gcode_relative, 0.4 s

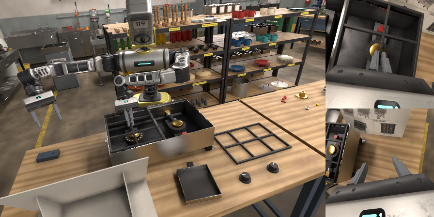R 528 -386 254, 44 37 -82, 64 -77 -1, 71. L 445 -64 163, 51 16 -85, 31 -95 0, 8. Base. Camera 1240 114 689, -87 -2 -50, 1 100 -6

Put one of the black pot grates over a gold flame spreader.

T2 G91 G1 X-0.2 Y0.0 Z-5.5 A0.0 B0.0 C0.0 S0.0
